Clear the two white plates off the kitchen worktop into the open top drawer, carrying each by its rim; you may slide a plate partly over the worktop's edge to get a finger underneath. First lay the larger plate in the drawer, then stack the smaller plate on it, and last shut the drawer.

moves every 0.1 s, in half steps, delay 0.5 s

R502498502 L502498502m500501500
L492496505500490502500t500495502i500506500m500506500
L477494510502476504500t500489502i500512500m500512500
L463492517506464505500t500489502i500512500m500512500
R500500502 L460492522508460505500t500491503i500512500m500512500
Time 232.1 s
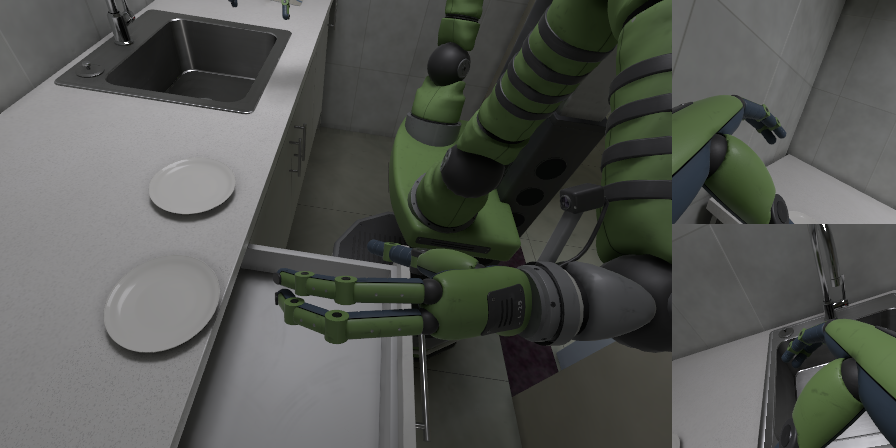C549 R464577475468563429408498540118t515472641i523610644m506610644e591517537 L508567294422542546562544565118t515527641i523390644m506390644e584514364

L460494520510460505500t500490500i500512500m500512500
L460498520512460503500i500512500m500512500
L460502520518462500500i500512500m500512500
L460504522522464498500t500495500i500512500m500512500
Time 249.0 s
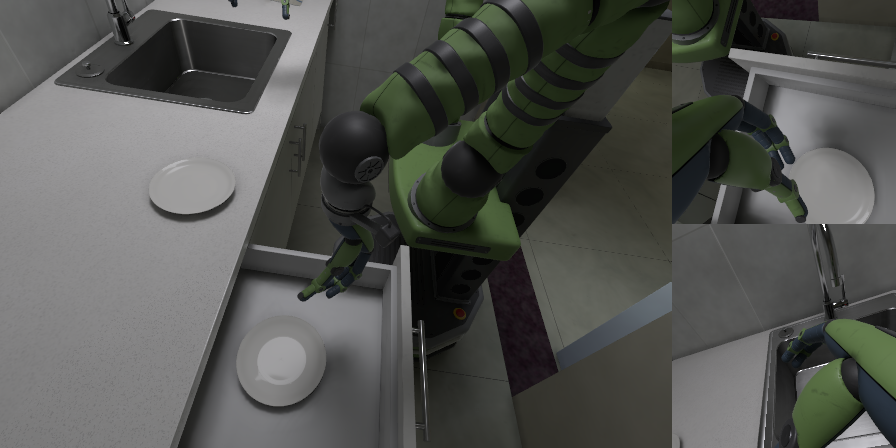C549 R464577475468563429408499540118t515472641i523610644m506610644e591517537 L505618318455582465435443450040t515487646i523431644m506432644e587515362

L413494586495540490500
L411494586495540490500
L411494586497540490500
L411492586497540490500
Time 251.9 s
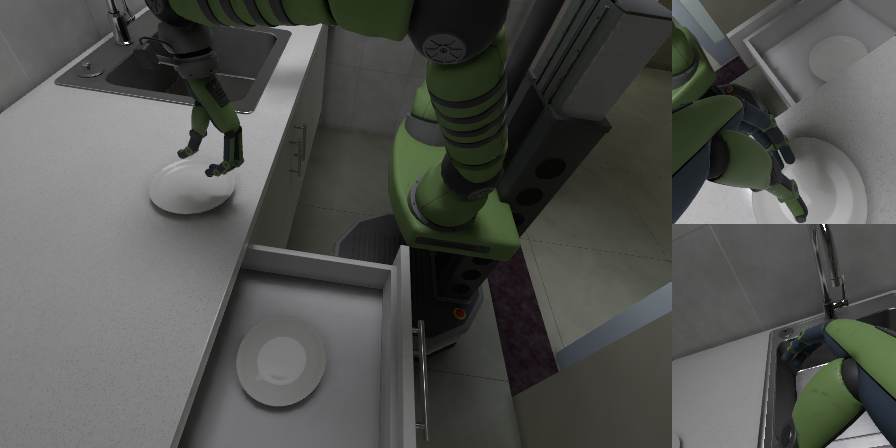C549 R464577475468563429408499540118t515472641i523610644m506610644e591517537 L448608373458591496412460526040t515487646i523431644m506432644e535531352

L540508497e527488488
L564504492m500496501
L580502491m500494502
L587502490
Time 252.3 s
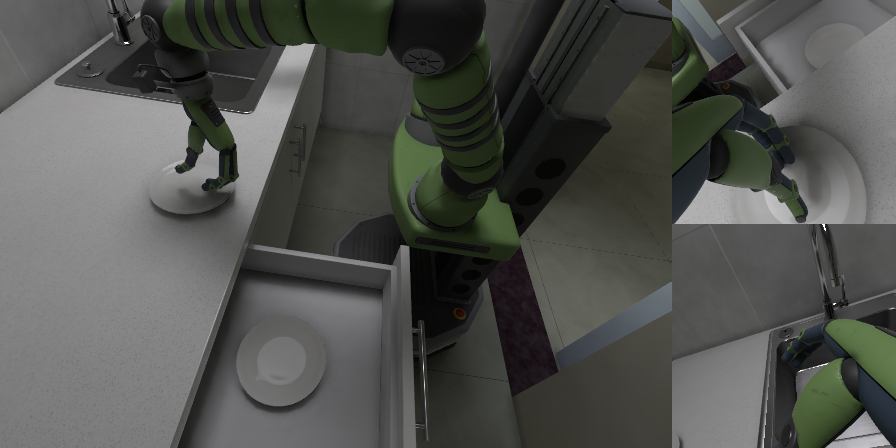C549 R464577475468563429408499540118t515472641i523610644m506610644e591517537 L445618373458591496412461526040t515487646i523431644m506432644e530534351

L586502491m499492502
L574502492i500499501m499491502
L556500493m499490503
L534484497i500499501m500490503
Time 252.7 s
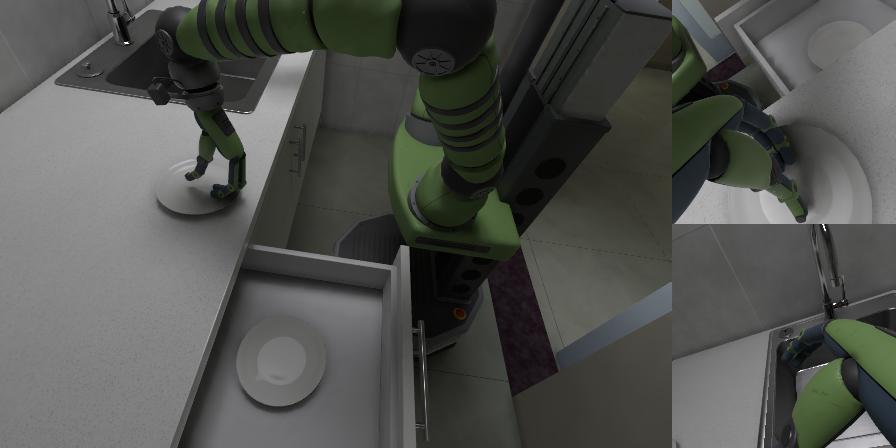C549 R464577475468563429408499540118t515472641i523610644m506610644e591517537 L453621372458591496412461526037t515487646i523433643m506436642e537531349

L518468498
L506470499m500494502
L504482500i500500499m500503499
L502494500m500505498
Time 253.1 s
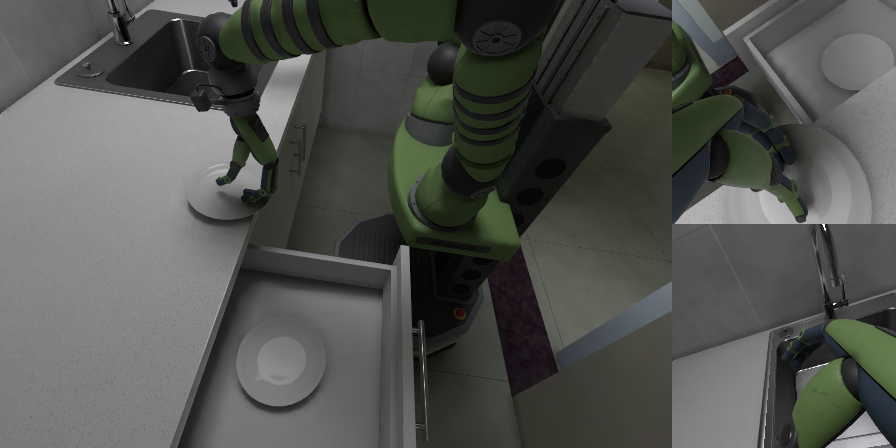C549 R464577475469563429408499540118t515472641i523610644m506610644e591517537 L465621371458591496412460526038t515487646i523432643m506435642e547526350

Lm500506499
Lm500503499
L504498500500500502500
L520496500503500508500
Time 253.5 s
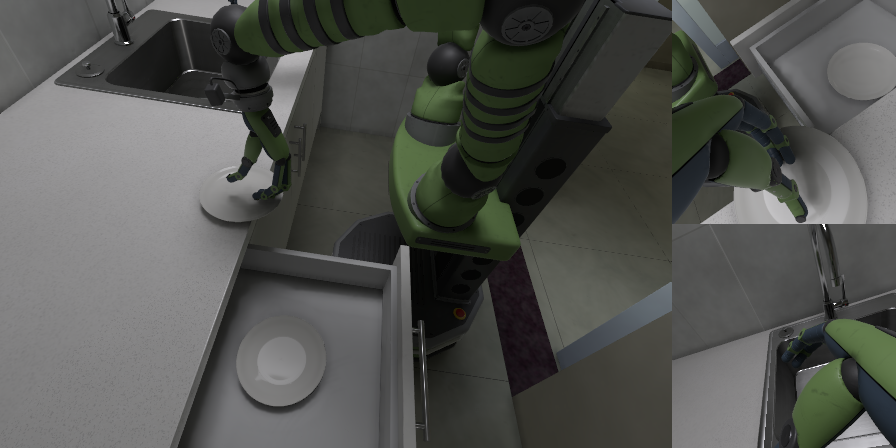C549 R464577475469563429408499540118t515472641i523610644m506610644e591517537 L470617370458591496412461526044t515487646i523431644m506426645e552524351

L542494498507498513500
L568492496514494521500
L584498495519492528500
L582516493519492532500
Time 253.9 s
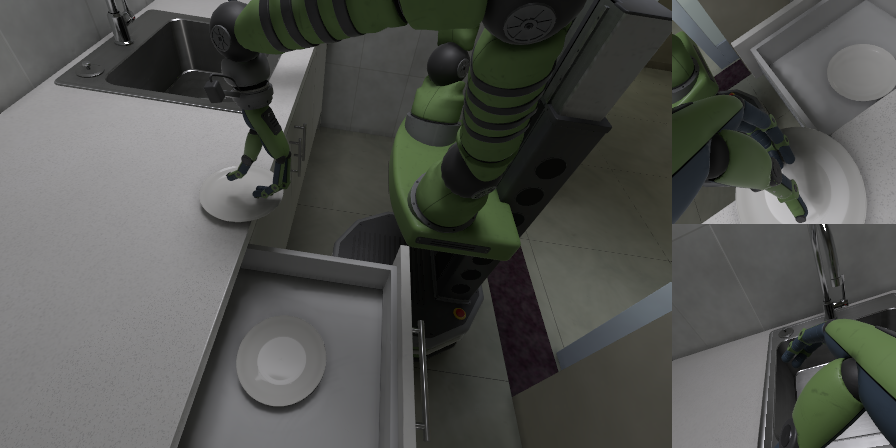C549 R464577475468563429408499540118t515472641i523610644m506610644e591517537 L470617370458591496412461526041t515487646i523431643m506431644e552523351

L566536492519492532500
L534548493516494527500
L504548496514494519500
L480536500509496511500
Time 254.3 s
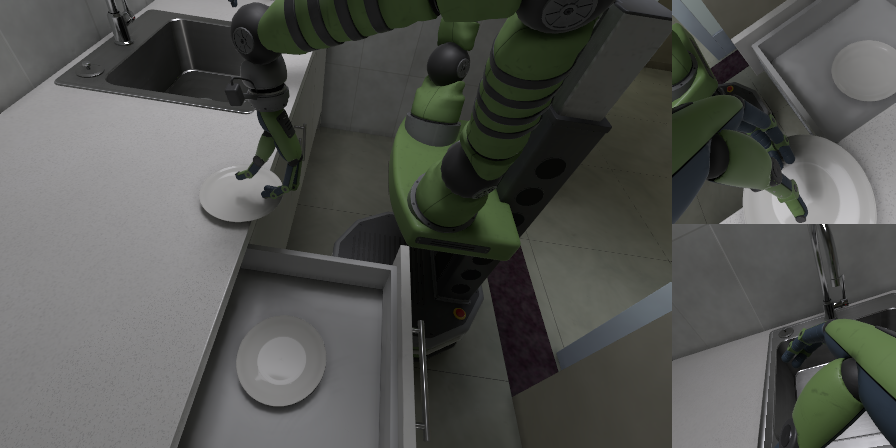C549 R464577475469563429408499540118t515472641i523610644m506610644e591517537 L475616370451587499415453523041t515487646i523431643m506432643e563519353

L468522503505498508500
L476508504
hold
L500498500
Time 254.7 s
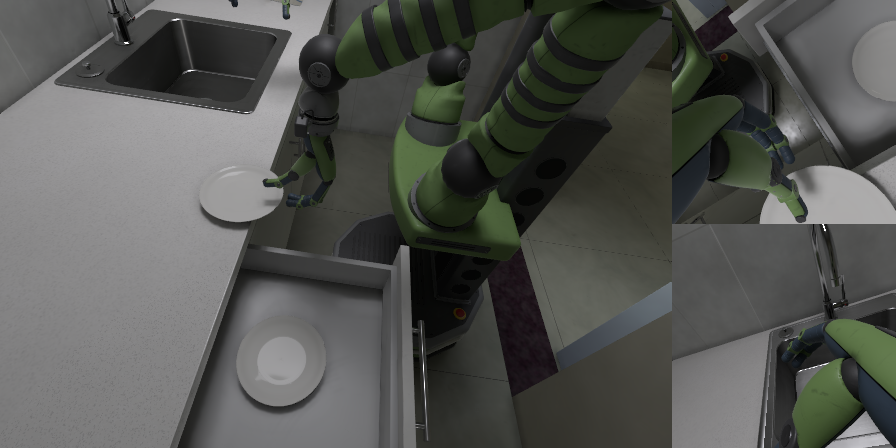C549 R464577475468563429408499540118t515472641i523610644m506610644e591517537 L487621369434575506426434512041t515487646i523431643m506432643e585515361

hold
hold
Lt503482500i502510502m501510503
Lt503475500
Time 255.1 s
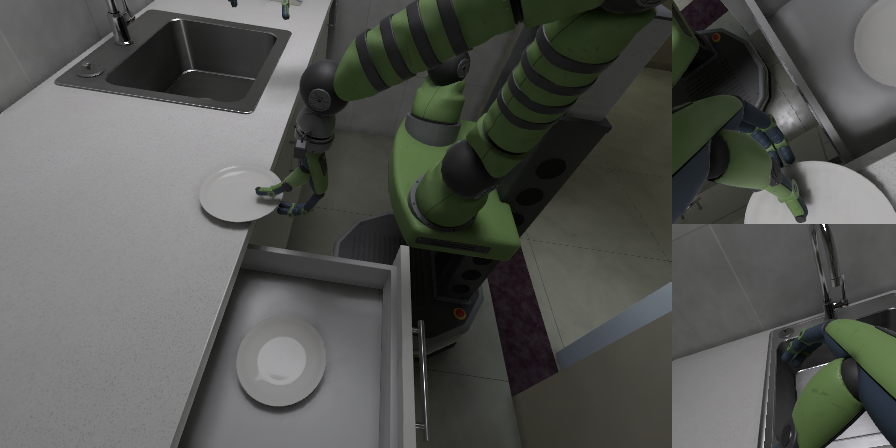C549 R464577475468563429408499540118t515472641i523610644m506610644e591517537 L482626370430571508430429508041t515487646i523431643m506432643e580516358

Li501510502m501512501
Lt502488499i498512499m500511498
Lt502484498i498511498
Lt502485498
Li499505498m499503498
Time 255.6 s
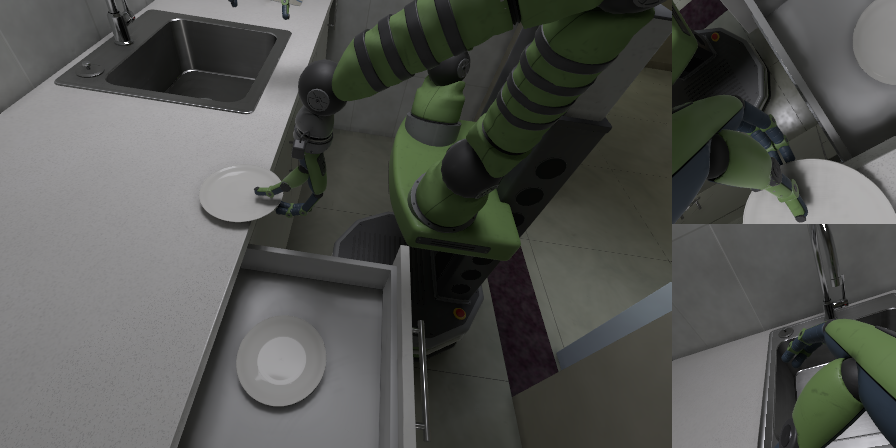C549 R464577475468563429408499540118t515472641i523610644m506610644e591517537 L482626370430571508430429508036t515484647i524433644m506433644e580516358

Li499507498m499505498
Li498510497m499506497
Li498512496m500507496
Li497512495m500508496
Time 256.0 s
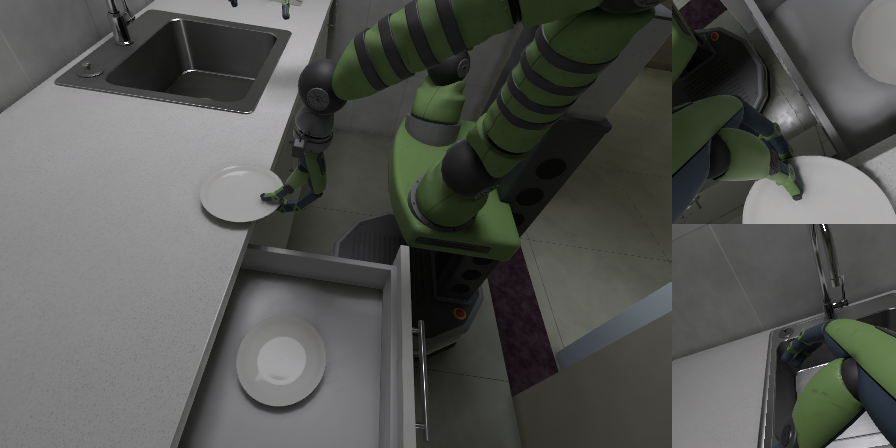C549 R464577475468563429408499540118t515472641i523610644m506610644e591517537 L481625370429570508430429508004t518467646i524448645m507448645e580516358

Li497513494m500508496
hold
L502496500
L506480499
L510462497
L517450486500494498500
L522450472500488500500
L531464445500476500500
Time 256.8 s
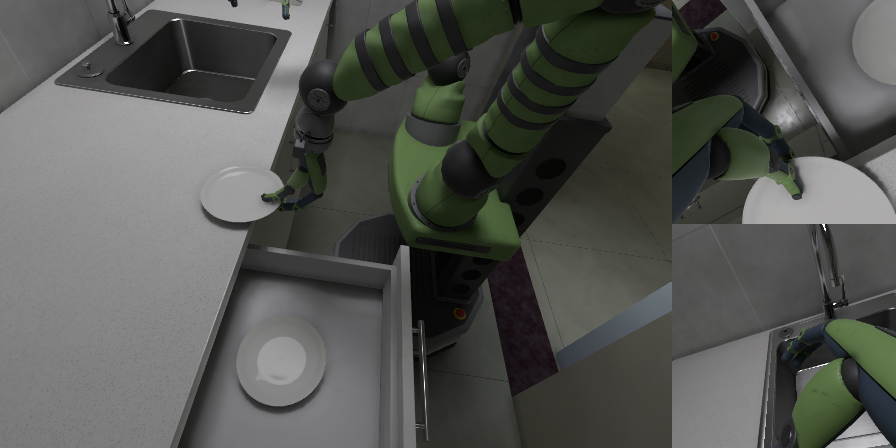C549 R464577475468563429408499540118t515472641i523610644m506610644e591517537 L482626370429570508430429508001t518467646i524452644m506450644e580516358

L537484422500468500500e536496527
L540496406502460498500e526496526
L541502400502458498500e520498520
L541502398500456498500e516502505
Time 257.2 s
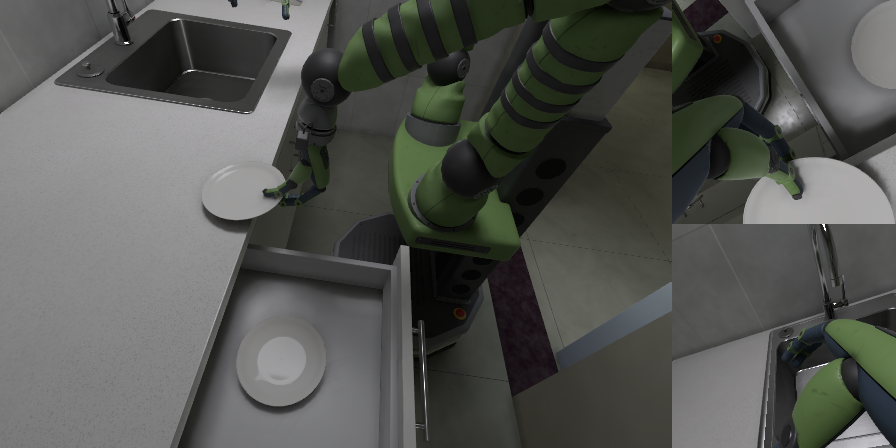C549 R464577475468563429408499540118t515472641i523610644m506610644e591517537 L483620369430571507429429507001t518467646i524452644m506451643e585515360

L543502396500456498500e512502499
L541500398500456498500
L541502398500456500500
L537510400498458500500
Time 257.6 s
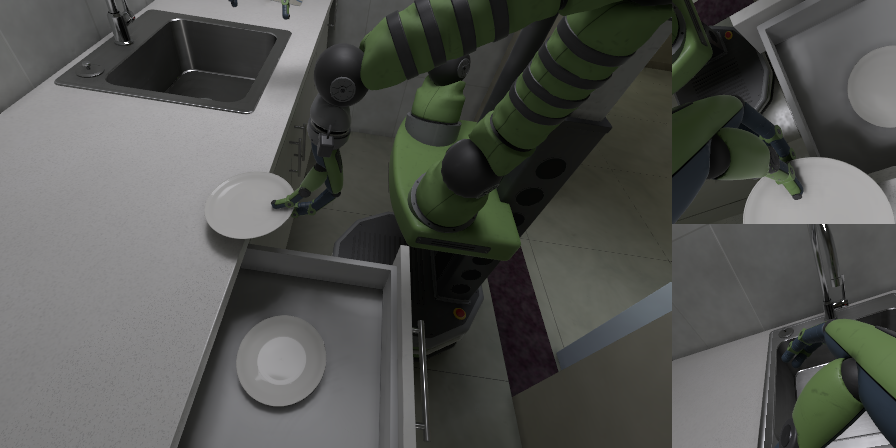C549 R464577475468563429408499540118t515472641i523610644m506610644e591517537 L489616355430571494429430494001t518467646i524452644m506451643e592514365

L534522407498460498500
L526546427500468498500
L516568450500478500500
L504588476498488500500
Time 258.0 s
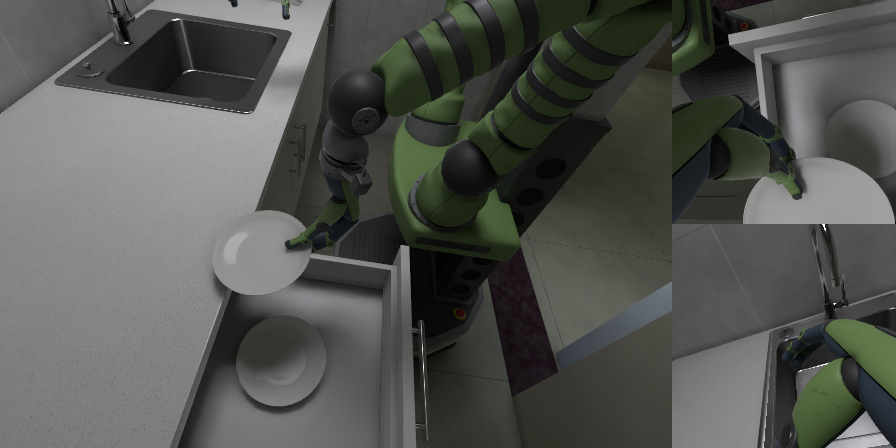C549 R464577475468563429408499540118t515472641i523610644m506610644e591517537 L497617335436573476432431473001t518467646i524452644m506451643e594515365

L497596492
L496582500
L498558504
L500528502
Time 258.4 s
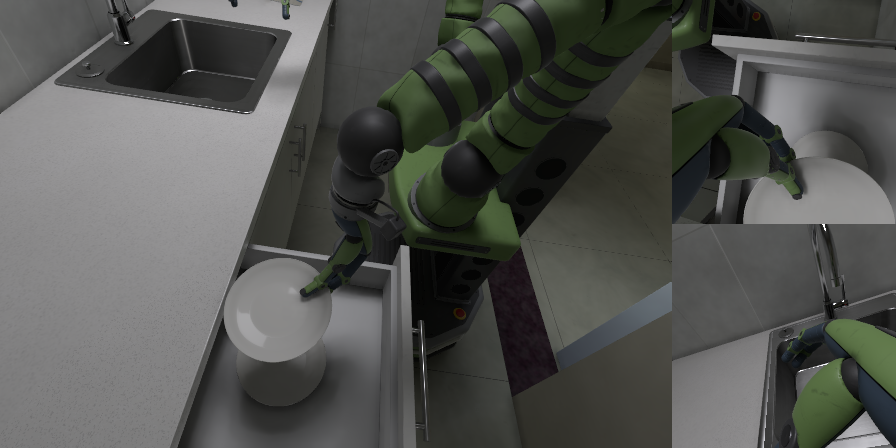C549 R464577475468563429408499540118t515472641i523610644m506610644e591517537 L503621316445573461440432457001t518467646i524452644m506451643e590515363

hold
hold
hold
hold
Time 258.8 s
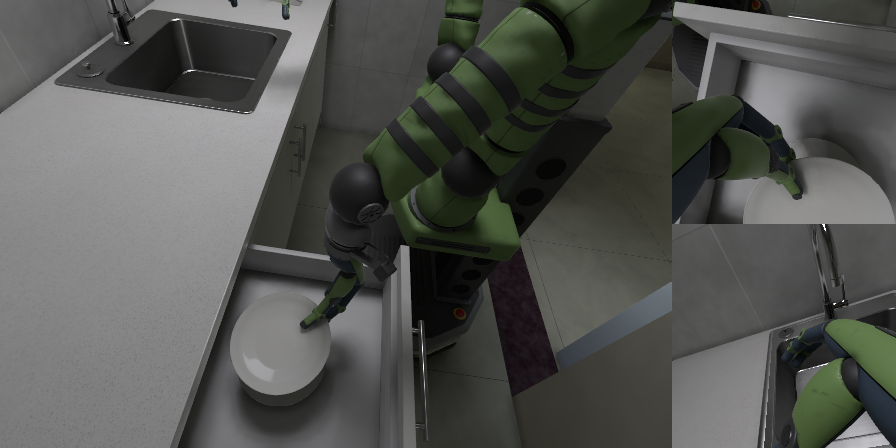C549 R464577475468563429408499540118t515472641i523610644m506610644e591517537 L503638313447573457443432454001t518467646i524452644m506451643e580517355

hold
L500496502
hold
hold
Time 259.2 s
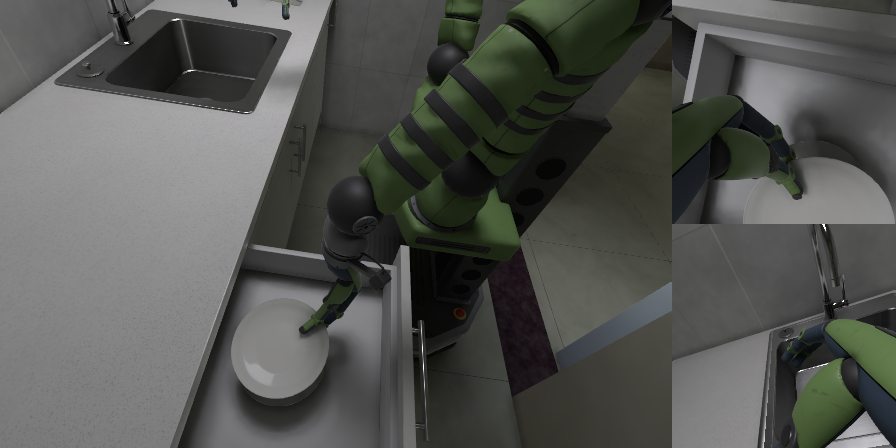C549 R464577475468563429408499540118t515472641i523610644m506610644e591517537 L503642313447573457443432454001t518467646i524452644m506451643e577518353

hold
L500514500507500493500
L498532498513500485500
L496544496515500483500
L498544496511500487500
L500538498
L502530500
L502516502
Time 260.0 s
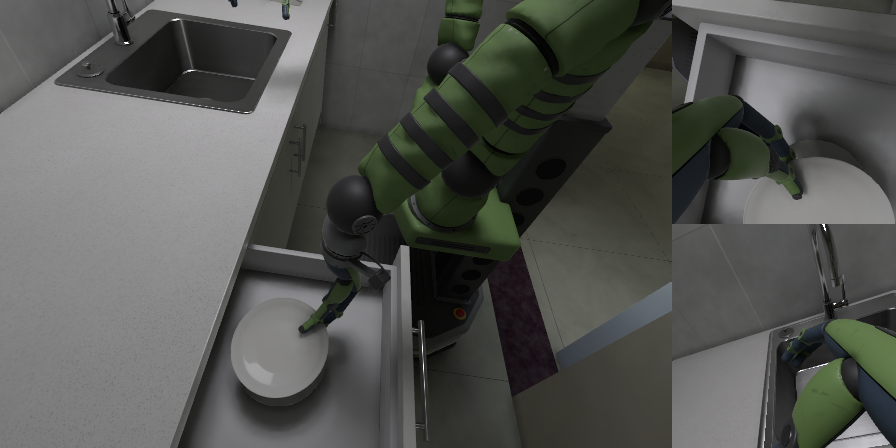C549 R464577475468563429408499540118t515472641i523610644m506610644e591517537 L503643313448574458442433454001t518467646i524452644m506451643e577518353

hold
hold
hold
L500496500t501493499i500500499m500499500
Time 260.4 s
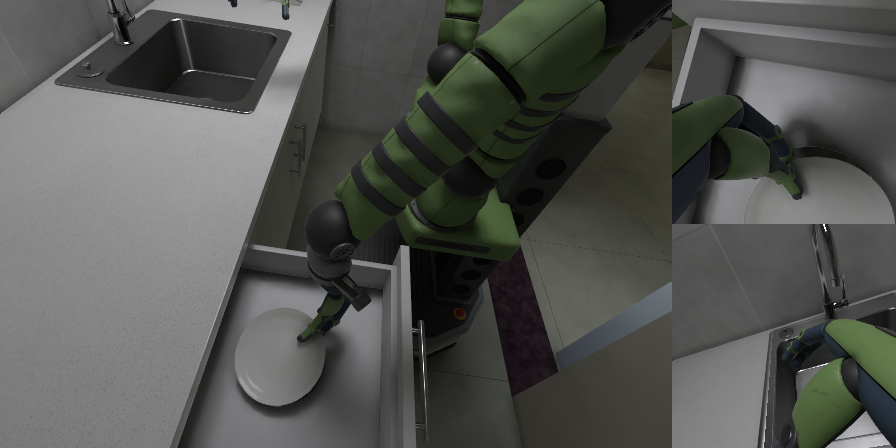C549 R464577475468563429408499540118t515472641i523610644m506610644e591517537 L503652313455582464436443449001t518467646i524452644m506451643e568522346

L500490500t500501500i500501500m500501500
L502488502i500499500m500499500
L506488503t500503500m500500499
L515492511t500503500i499499499m500499499
